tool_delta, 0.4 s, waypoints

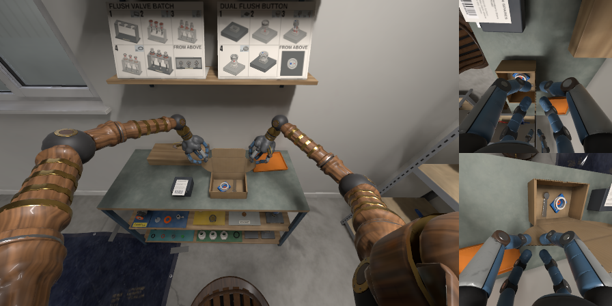R 159 696 665, -34 94 0, -66 -24 71, 31, tips 0 -26 179, 26 0 179, 0 25 179, -25 0 179. L -168 696 668, 34 94 -1, -66 24 71, 32, tips 0 26 179, 26 0 178, 0 -26 179, -26 0 179. Base. Camera 916, 0 70 72, 100 0 0

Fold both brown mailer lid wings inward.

R500500525500500500488t500507500i494500500m500494500r506500500 L500500524500500501487t500493500i495500500m500507500r507500500 B500500500
